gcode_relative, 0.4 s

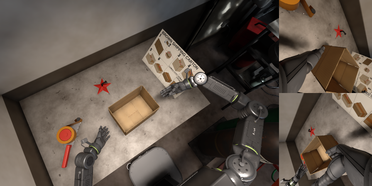R 506 -226 1046, -8 100 -3, 44 0 -90, 81, tips 13 -11 103, 18 89 104, 3 90 105, -11 91 102, -24 88 86. L 497 137 966, 10 -99 -3, -44 -8 90, 25, tips 47 -87 63, 22 -121 81, 4 -129 86, -15 -122 82, -34 -103 72. Base. Camera 375 111 1821, 25 -25 -94, -53 -85 8

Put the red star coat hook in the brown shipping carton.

T1 G91 G1 X-0.2 Y-0.2 Z0.0
T2 G91 G1 X-0.4 Y-0.3 Z0.2 A0.0 B0.0 C0.0 S25.2
M100 (base) 35.3 -4.0 6.5
